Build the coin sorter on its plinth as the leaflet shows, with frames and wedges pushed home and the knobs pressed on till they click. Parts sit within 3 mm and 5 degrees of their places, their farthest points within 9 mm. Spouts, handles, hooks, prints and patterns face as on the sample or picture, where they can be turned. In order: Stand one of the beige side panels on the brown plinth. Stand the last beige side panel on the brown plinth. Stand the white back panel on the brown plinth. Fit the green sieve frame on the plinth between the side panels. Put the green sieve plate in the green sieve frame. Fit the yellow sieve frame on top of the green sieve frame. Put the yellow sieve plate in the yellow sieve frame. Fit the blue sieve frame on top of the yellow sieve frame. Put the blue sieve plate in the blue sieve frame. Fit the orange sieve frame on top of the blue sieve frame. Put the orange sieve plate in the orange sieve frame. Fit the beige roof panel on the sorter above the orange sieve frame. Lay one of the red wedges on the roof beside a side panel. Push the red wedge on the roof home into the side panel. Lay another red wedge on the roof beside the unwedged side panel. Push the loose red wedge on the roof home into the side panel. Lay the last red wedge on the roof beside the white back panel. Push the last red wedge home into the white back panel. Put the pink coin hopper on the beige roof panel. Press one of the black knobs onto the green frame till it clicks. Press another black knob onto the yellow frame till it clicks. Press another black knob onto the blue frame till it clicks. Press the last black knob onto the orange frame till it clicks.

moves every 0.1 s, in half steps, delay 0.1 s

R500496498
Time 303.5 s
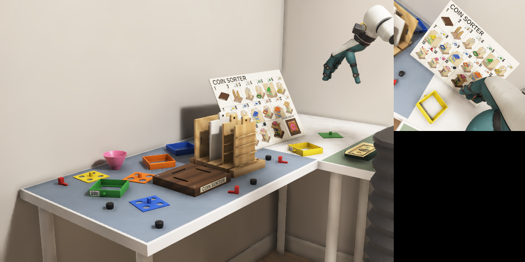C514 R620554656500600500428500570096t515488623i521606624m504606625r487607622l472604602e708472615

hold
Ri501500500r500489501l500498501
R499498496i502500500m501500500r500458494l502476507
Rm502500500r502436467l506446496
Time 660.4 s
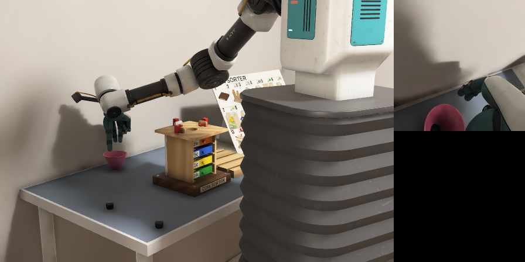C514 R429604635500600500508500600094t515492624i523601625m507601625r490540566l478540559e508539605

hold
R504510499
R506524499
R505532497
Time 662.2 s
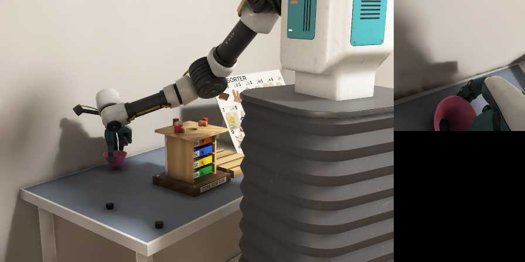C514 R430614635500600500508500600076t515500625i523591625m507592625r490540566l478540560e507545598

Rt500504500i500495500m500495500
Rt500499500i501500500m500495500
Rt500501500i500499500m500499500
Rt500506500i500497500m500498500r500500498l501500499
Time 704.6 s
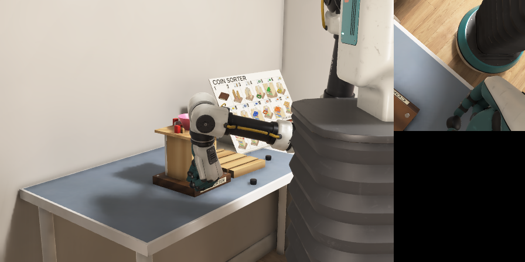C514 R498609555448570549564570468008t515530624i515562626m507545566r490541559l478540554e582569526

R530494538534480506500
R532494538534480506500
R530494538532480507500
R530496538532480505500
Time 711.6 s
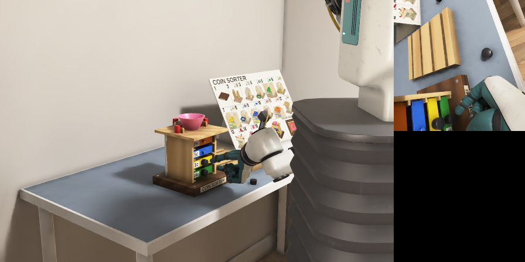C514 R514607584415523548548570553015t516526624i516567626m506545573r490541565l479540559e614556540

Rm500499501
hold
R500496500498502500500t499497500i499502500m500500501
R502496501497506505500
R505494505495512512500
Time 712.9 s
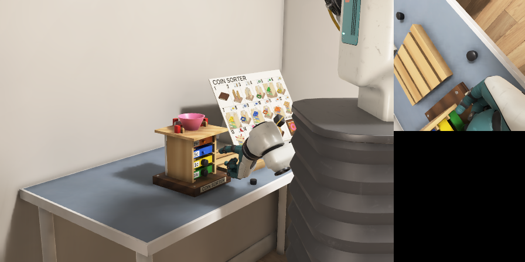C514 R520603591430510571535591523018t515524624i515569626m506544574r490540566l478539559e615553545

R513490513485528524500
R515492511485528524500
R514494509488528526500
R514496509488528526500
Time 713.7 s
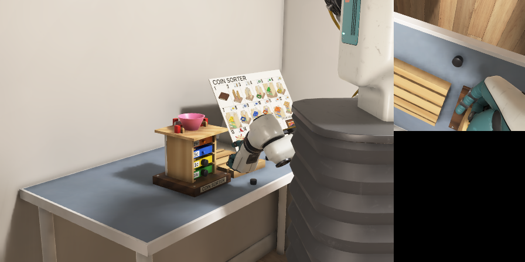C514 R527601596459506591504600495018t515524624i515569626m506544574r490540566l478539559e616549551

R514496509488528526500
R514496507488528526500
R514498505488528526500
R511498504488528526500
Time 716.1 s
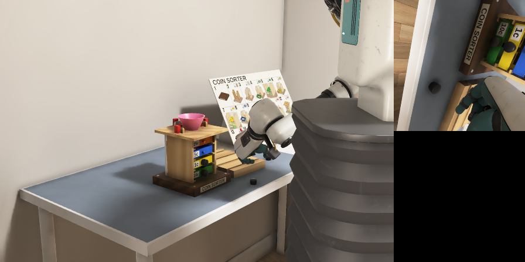C514 R544607599546556568413545522018t515524624i515569626m506544574r490540566l478539559e614533569

R499502496493532522500
R499502494493532524500
R499502496495532524500
R501502496495532522500
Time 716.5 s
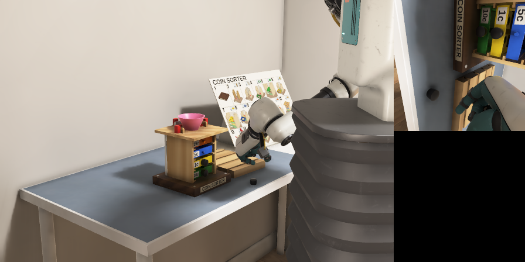C514 R545608598550567555414532540018t515524624i515569626m506544574r490540566l478539559e613531571

R501502496493532522500
R499502496493530524500
R497500497495530524500
R497500497495532522500
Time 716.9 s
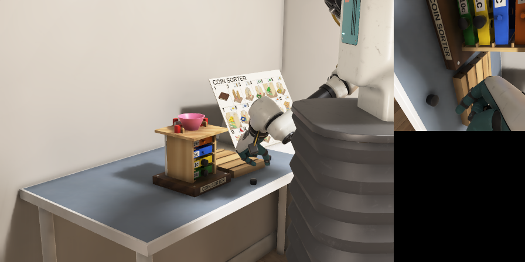C514 R545609597548578540420520557018t515524624i515569626m506544574r490540566l478539559e612529573

R497500497497532521500
R496500499497532521500
R496502499497532521500
R496500499497534523500
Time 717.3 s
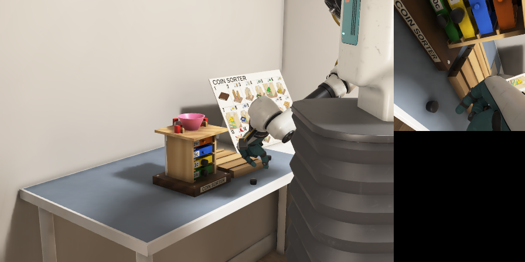C514 R544610596543586527433510573018t515524624i515569626m506544574r490540566l478539559e611528574

R495500497497534523500
R496500499497532523500
R496502499497532521500
R498502500497532521500
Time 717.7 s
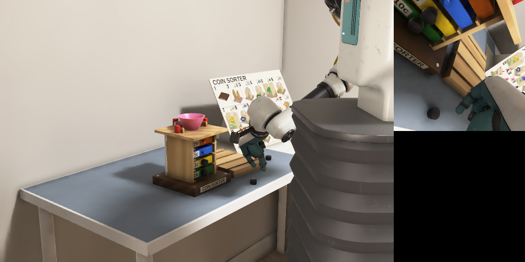C514 R543611596534593516451502587018t515524624i515569626m506544574r490540566l478539559e611527575

R496500501497532521500
R496500501499532523500
R494500501499534523500
R494500501499534521500
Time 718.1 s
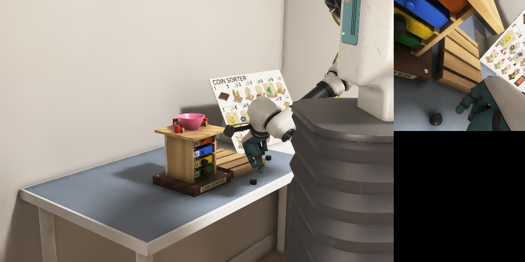C514 R543612596521597509472498596018t515524624i515569626m506544574r490540566l478539559e610526576

R495498503501534520500
R497500503501532520500
R496500501501530520500
R496500499500524516500
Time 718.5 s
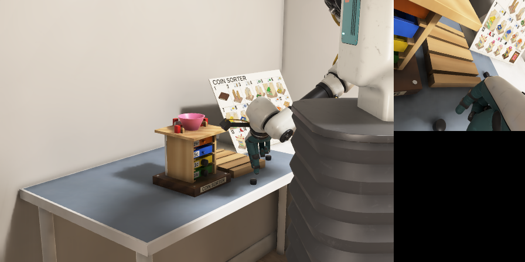C514 R541613597508600505496495600018t515524624i515569626m506544574r490540566l478539559e610527575

R496498499498518511500
R498498500499510506500
hold
hold
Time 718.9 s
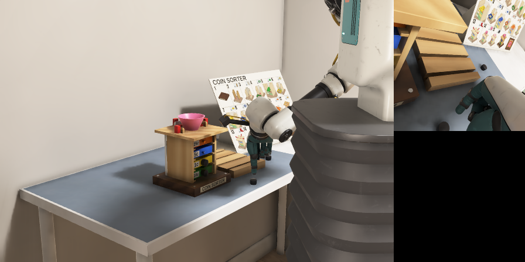C514 R541613597501600504508496600018t515524624i515569626m506544574r490540566l478539559e610528575

R499498496500500500500
hold
R498500499
R498510499
R497522497
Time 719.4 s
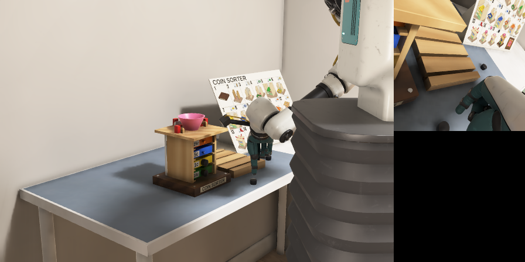C514 R541613597501600504508496600018t515524624i515569626m506544574r490540566l478539559e610528575

R499528494
R499528496
R498526499
R498522499
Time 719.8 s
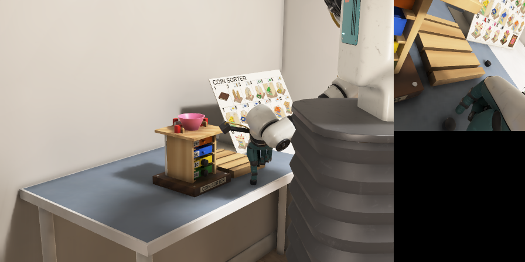C514 R541619597501600504508496600018t515524624i515569626m506544574r490540566l478539559e612536568

hold
R498502499
hold
R500498498t500506500i500493500
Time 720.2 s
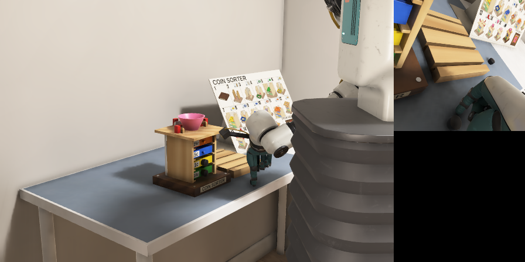C514 R541622597501600504508496600018t515524624i515569626m506544574r490540566l478539559e612540564

hold
Ri501493500
Rt500505500i501493500
Ri501493500
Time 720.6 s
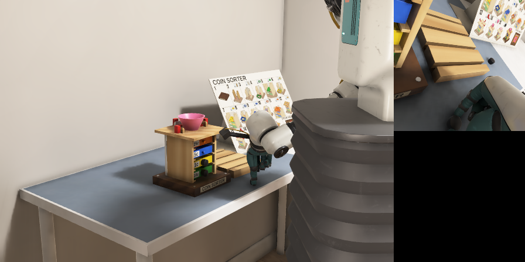C514 R541622597501600504508496600010t515529625i515563626m506544574r490540566l478539559e612540564

Rt500503499i500495498
Rt501506498i501493497m500500497r500500497l501501498
Ri501494497
Rt501510498i501492498m500500497r500500497l501500497
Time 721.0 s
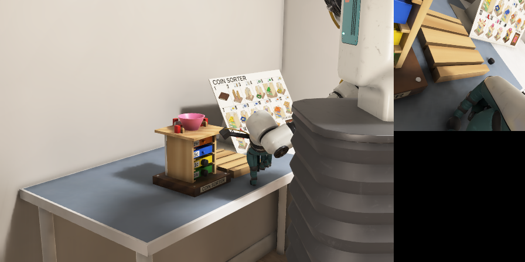C514 R541622597501600504508496600009t515528625i515560626m506544574r490540566l479539559e612540564

Rm500500497r500500497l500500498
hold
Rm500500497r500501497l500501498
hold
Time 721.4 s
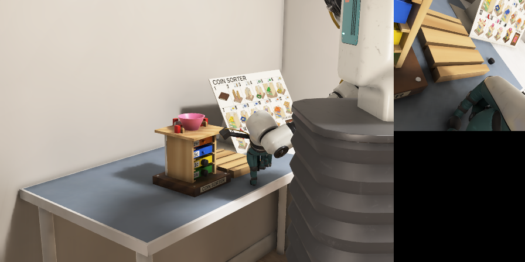C514 R541622597501600504508496600008t515530625i515561626m506544570r490540561l479539556e612540564

R498494499m500500497l500501498
R498480499
R500464498r500501499
R498454499501498498500
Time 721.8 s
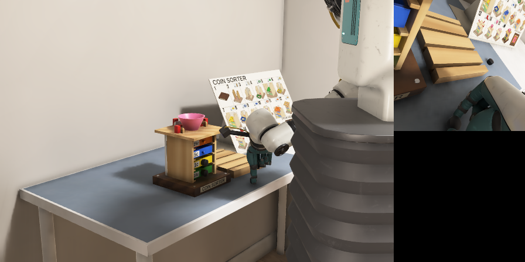C514 R541620597501600504508496600008t515530625i515561626m507544567r490541560l478541554e612539565

R497456497501496494500
R495470495501492485500
R494486491501488479500
R491496490502482473500
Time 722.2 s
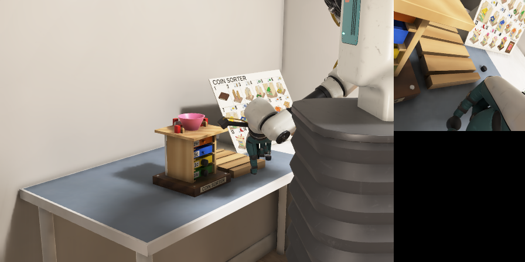C514 R541613596507600505503495600008t515530625i515561626m507544566r490541559l478541554e610530573

R491498490503480468500
R489500490502478467500
R491500490502478467500
R491500490502478467500
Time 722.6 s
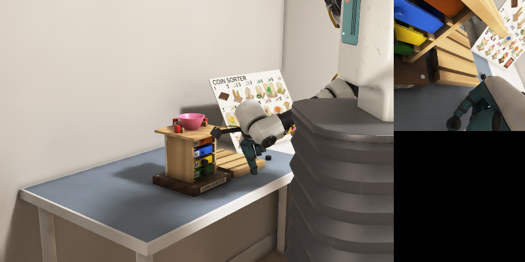C514 R540613595527596508488495599008t515530625i515561626m507544566r490541559l478541554e608541566

R491500490504478466500
R493500489502478467500
R496498491502478465500
R498496492500478465500
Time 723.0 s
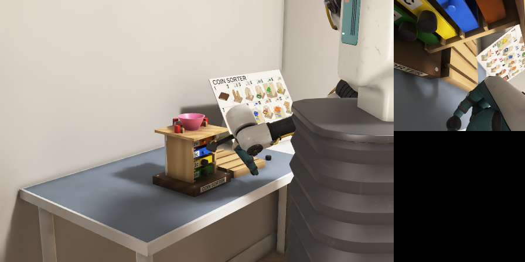C514 R540613593547587515472498596008t515530625i515561626m507544566r490541559l478541554e603551557

R500496492500480465500
R500494492500480465500
R501494494500480465500
R501494494498480466500
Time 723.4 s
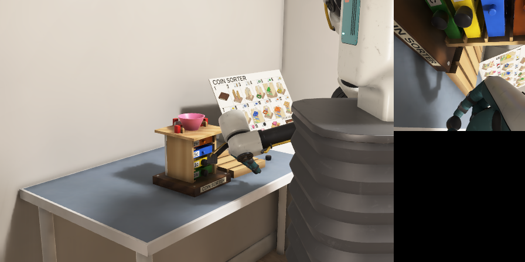C514 R540612593564573523459507591008t515530625i515561626m507544566r490541559l478541554e598557551

R502494493498480466500
R502494491498480466500
R502494491500480465500
R500494492500480465500
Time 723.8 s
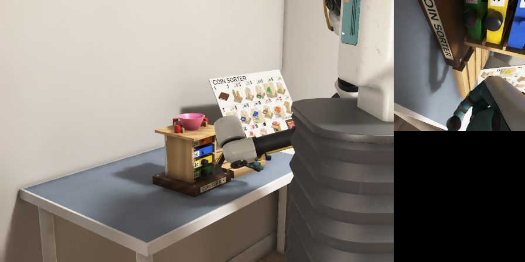C514 R541611592576556533450520584008t515530625i515561626m507544566r490541559l478541554e595560546

R501492494497480464500
R499490494497482464500
R499490494497484464500
R498490492498484466500
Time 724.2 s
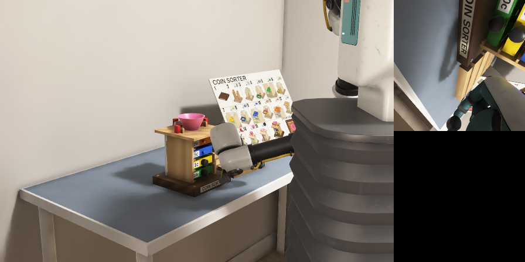C514 R542609591583536543446535577008t515530625i515561626m507544566r490541559l478541554e591563541

R500490492497482464500
R502490491497482464500
R501488494497484464500
R500488492497484464500
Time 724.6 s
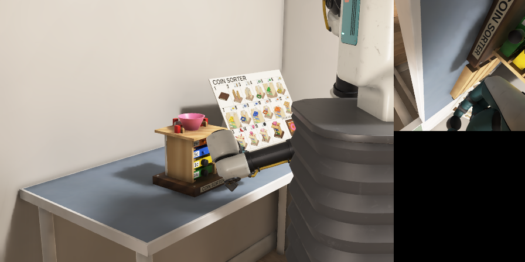C514 R542606590584515552448550569008t515530625i515561626m507544566r490541559l478541554e589565537

R500490492497484464500
R498490492495484464500
R494490493495486464500
R492488492497486462500
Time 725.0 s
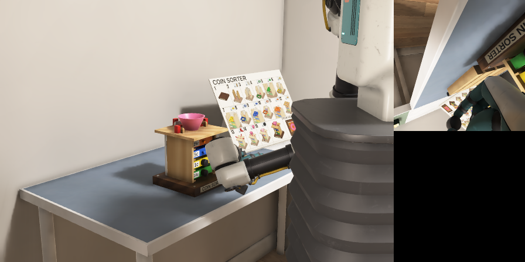C514 R542604590579496561455564562008t515530625i515561626m507544566r490541559l478541554e587566533

R494488491497486462500
R494490491497486462500
R494488491497488462500
R494488491497488464500
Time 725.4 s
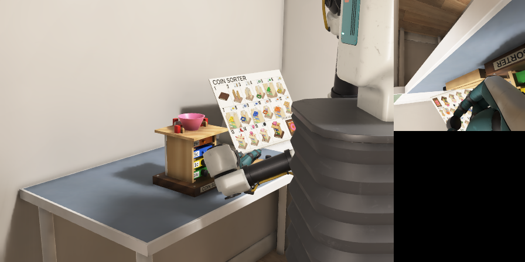C514 R540602589569477569469576557008t515530625i515561626m507544566r490541559l478541554e585568530

R494488491497486464500
R494490491497486462500
R494490491497488462500
R490490492497490462500
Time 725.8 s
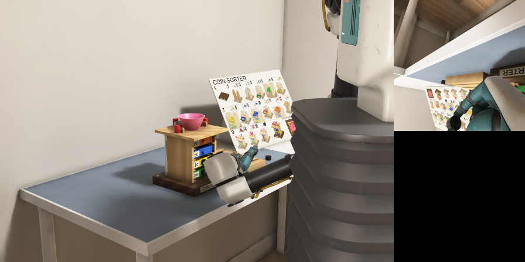C514 R538599587554462575485584553008t515530625i515561626m507544566r490541559l478541554e584568528

R487490491499490461500
R487492491499490461500
R487492491499490461500
R487492491499490461500
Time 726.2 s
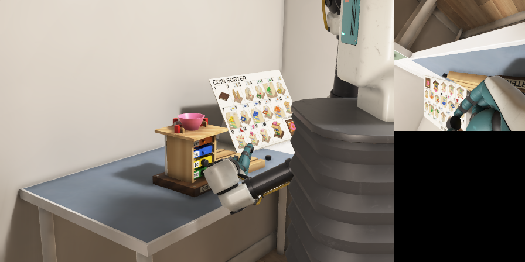C514 R535597586536451579505586551008t515530625i515561626m507544566r490541559l478541554e583569525

R487492491499490461500
R486492491499490461500
R486492491499490461500
R486492491499490461500
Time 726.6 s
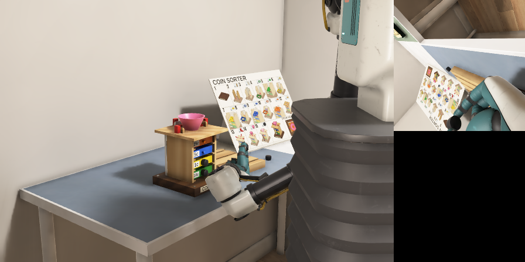C514 R532596585516445582524582551008t515530625i515561626m507544566r490541559l478541554e583569524

R488492493499492461500
R488492493499492461500
R488494493501492461500
R486496493501492461500
